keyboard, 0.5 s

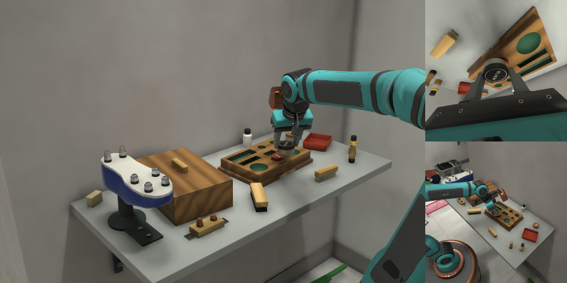R 214 527 1255, -6 91 41, -98 1 -18, 53. Camera 640, -1 38 92, 100 2 0

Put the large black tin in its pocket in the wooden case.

> a60 f23 s19 q4 x10
